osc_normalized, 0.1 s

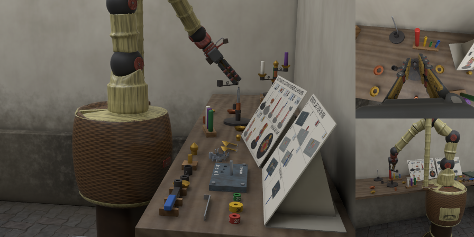R 281 563 220, 59 27 -76, 42 -91 0, 23. Camera 945 -1457 499, -42 88 -22, 90 43 -1

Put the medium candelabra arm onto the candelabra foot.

[0.023, 0.012, -0.008, 0.000, 0.000, 0.000, 1.00]
